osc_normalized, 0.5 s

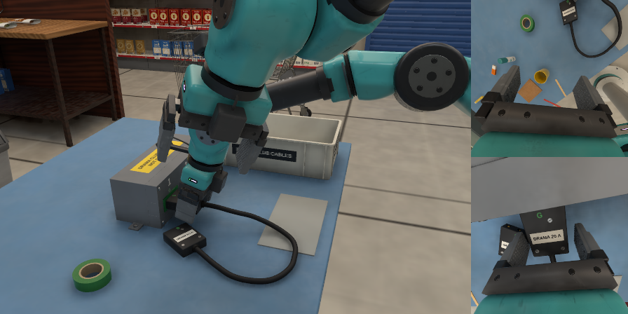R 839 69 42, 26 7 -96, 25 -97 0, 80. L 659 251 276, 41 -1 -91, -66 -70 -29, 94. Camera 373 612 486, 50 -75 -43, -84 -55 -1

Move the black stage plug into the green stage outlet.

[-0.086, -0.019, 0.281, 0.000, 0.000, 0.001, -0.69, 0.000, 0.001, 0.000, 0.000, 0.000, 0.001, -1.00]
